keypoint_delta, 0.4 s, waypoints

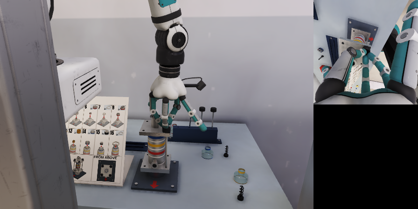R 27 295 668, -5 100 6, -72 1 -69, 6, tips 0 -10 146, 111 -36 130, 7 9 147, -7 9 147, -112 -36 130. Base. Camera 520, 0 34 94, 100 1 0

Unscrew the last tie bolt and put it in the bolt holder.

R499511499492499501509500499t500499501i502499499m498499499r501500500l499499499
